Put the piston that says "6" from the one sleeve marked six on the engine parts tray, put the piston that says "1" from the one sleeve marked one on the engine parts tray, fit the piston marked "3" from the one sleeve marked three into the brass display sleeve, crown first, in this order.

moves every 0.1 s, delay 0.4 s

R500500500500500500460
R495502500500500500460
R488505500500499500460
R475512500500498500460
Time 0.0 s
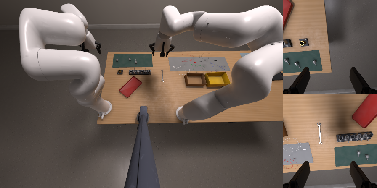C568 R537641386500600500400500507089e585556293 L409643392500600500400500506089e452561296

R463517501500498500460
R453523501500498500460
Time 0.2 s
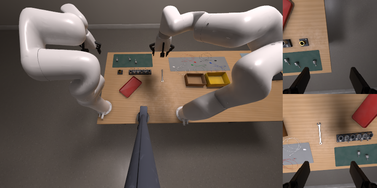C568 R537641386500600500400500507085e585556293 L409643392500600500400500506089e452561296

R448524501500498500465
R446526502500497500500
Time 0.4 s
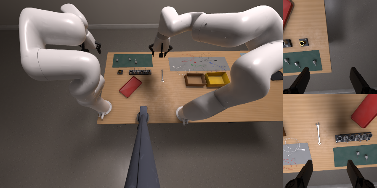C568 R533643386500600500400500506070e583557295 L409643392500600500400500506089e452561296

R445527501500497500500
R446526502501497500500
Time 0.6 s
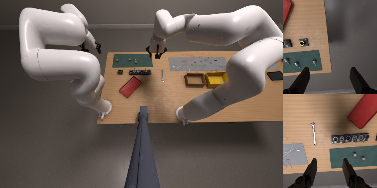C568 R524647386500600500400500504051e580558299 L409643392500600500400500506089e452561296

R447528501501497500500
R453530501
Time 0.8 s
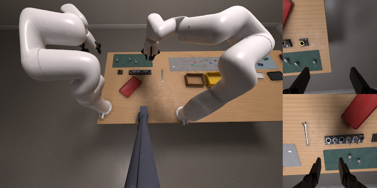C568 R513652386500600499400500503033e575560305 L409643392500600500400500506089e452561296

R462531501501498501500
R474527502
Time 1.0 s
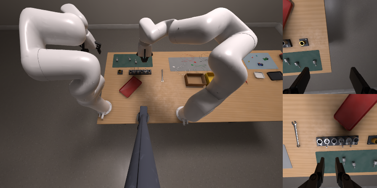C568 R503657386500600499400500501026e570564311 L409643392500600500400500506089e452561296

R485523501
R493516500500499501500
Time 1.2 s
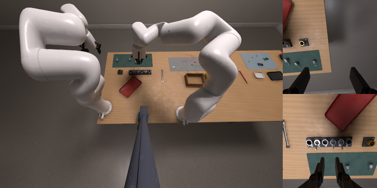C568 R493663386501600499400501499026e565568316 L409643392500600500400500506089e452561296

R498512500
R500507500500500500500
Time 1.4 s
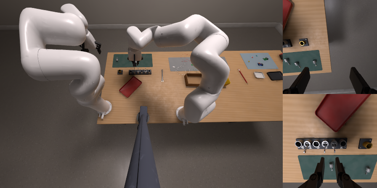C568 R487669386500600500400500498026e561571319 L409643392500600500400500506089e452561296

hold
hold
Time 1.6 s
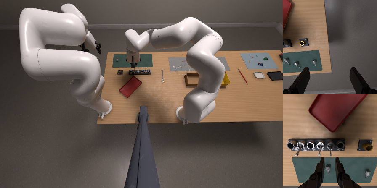C568 R485672386500600500400500497026e560573320 L409643392500600500400500506089e452561296

hold
hold
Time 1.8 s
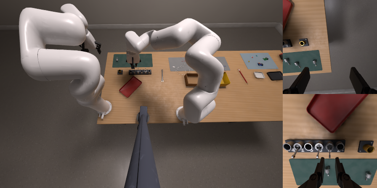C568 R485674386500600500400500497026e559573321 L409643392500600500400500506089e452561296

hold
R500504500
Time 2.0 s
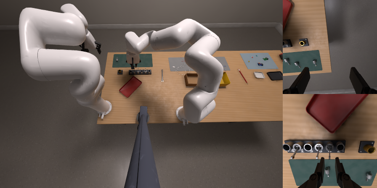C568 R485674386500600500400500497026e559573321 L409643392500600500400500506089e452561296

R500508500
R501513500
R501514500
R500513501
R500511500
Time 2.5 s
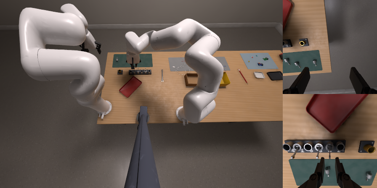C568 R485675387500600500400500497026e559574321 L409643392500600500400500506089e452561296

R500506500
hold
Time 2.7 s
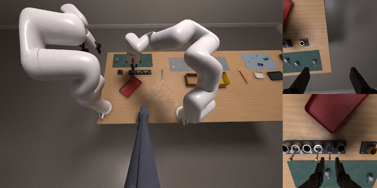C568 R485677386500600500400500497026e558574322 L409643392500600500400500506089e452561296

R500501500
R500500501500500500474
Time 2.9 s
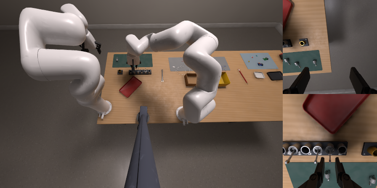C568 R485680386500600500400500497026e558575323 L409643392500600500400500506089e452561296

hold
R500500500
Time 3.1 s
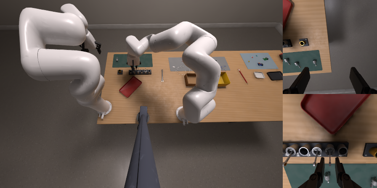C568 R485681386500600500400500497026e558575323 L409643392500600500400500506089e452561296

hold
hold
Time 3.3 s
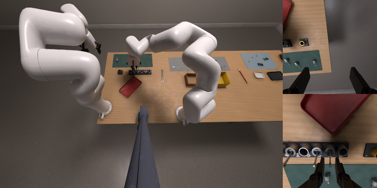C568 R485681386500600500400500497026e558576323 L409643392500600500400500506089e452561296

hold
hold
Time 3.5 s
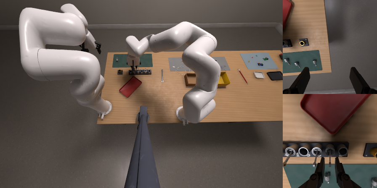C568 R485681387500600500400500497019e558576323 L409643392500600500400500506089e452561296

hold
hold
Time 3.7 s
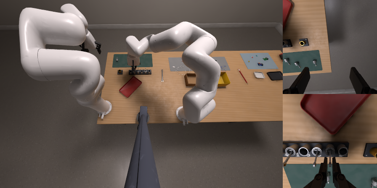C568 R485681387500600500400500497004e558576323 L409643392500600500400500506089e452561296

hold
R500494500
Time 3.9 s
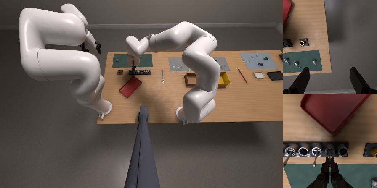C568 R485681387500600500400500497004e558576323 L409643392500600500400500506089e452561296

R500488500
R500482500
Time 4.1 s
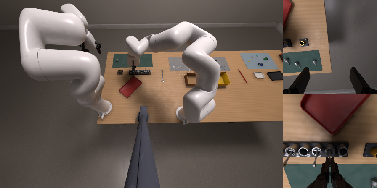C568 R485681387500600500400500497004e558576323 L409643392500600500400500506089e452561296

R500479501
R500478500e502494492
R499477498
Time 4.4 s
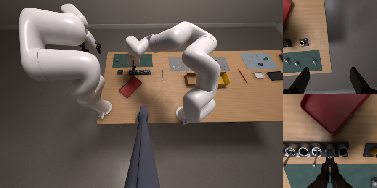C568 R485680386500600500400500497004e558575322 L409643392500600500400500506089e452561296

R496479487
R493482474
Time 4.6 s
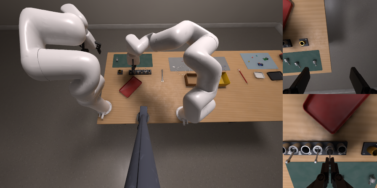C568 R485677387500600500400500497004e559574321 L409643392500600500400500506089e452561296

R488487457
R486494446
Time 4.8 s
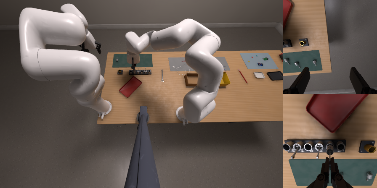C569 R485673387500600500400500497004e559573321 L409643392500600500400500506089e452561296

R486499442
R484501441
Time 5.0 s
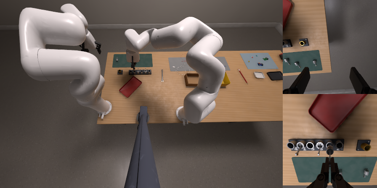C569 R485668384500600500400500498004e561570317 L409643392500600500400500506089e452561296

R486505448
R489510457
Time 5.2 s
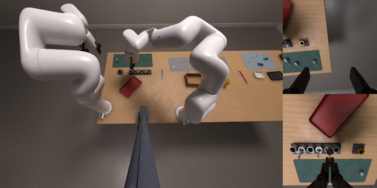C568 R482666375500600500400500497004e562567313 L409643392500600500400500506089e452561296

R493513470
R494512481
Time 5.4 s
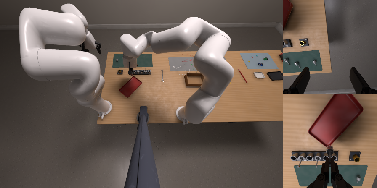C568 R479666363500600500400500497004e563565308 L409643392500600500400500506089e452561296

R498512492
R500509497
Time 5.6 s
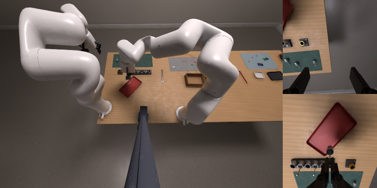C568 R477666355500600500400500497004e563565307 L409643392500600500400500506089e452561296

R500505498
hold
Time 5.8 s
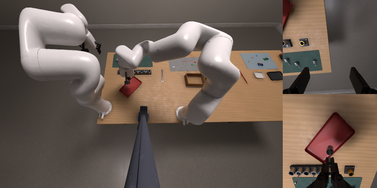C568 R475669348500600500400500497004e562564305 L409643392500600500400500506089e452561296

R500501500
hold
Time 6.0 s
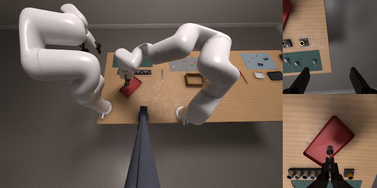C568 R475672347500600500400500497004e562565306 L409643392500600500400500506089e452561296

hold
R500507500
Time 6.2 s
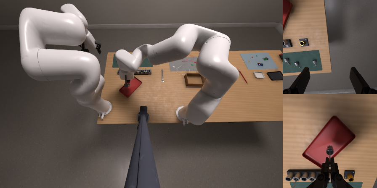C568 R475672346500600500400500497004e562565306 L409643392500600500400500506089e452561296

R500515500
R501524499
R500525500
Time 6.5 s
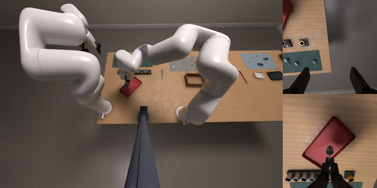C568 R475673346500600500400500497004e561565306 L409643392500600500400500506089e452561296

R499521500
R500515500500500500520
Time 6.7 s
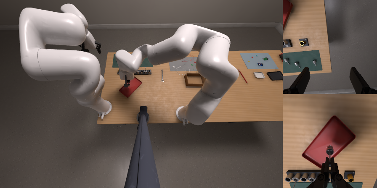C568 R475674347500600500400500497004e561566307 L409643392500600500400500506089e452561296

R499506501
hold
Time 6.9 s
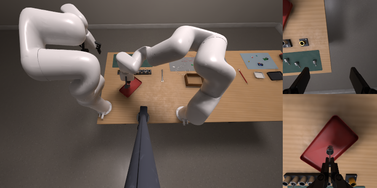C569 R475679346500600500400500497004e559567308 L409643392500600500400500506089e452561296

hold
hold
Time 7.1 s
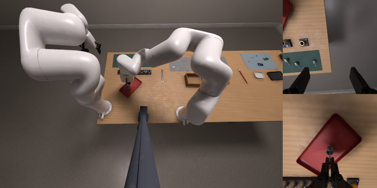C568 R475683346500600500400500497004e558568309 L409643392500600500400500506089e452561296

hold
hold
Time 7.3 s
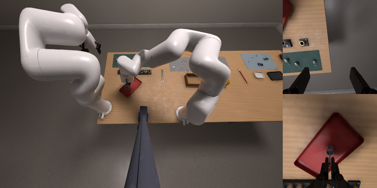C568 R475684346500600500400500497012e557568309 L409643392500600500400500506089e452561296

hold
R500491500
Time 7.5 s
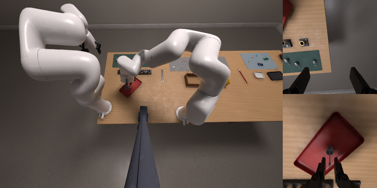C568 R475684347500600500400500497026e557568310 L409643392500600500400500506089e452561296

R502482501
R507469508
R516466517
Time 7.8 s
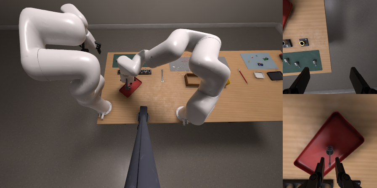C568 R475684347500600500400500497026e557568309 L409643392500600500400500506089e452561296

R527473530
R535485539
